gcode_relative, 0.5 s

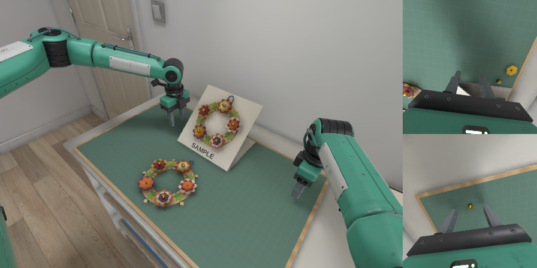R 744 -262 50, 0 0 -100, -100 -4 0, 64. L 670 236 67, -1 0 -100, 100 7 -1, 45. Base. Camera 266 -315 574, 53 54 -65, 72 -70 1

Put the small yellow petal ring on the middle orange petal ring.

T2 G91 G1 X101.9 Y23.9 Z-4.4 A0.1 B0.1 C11.9 S44.6
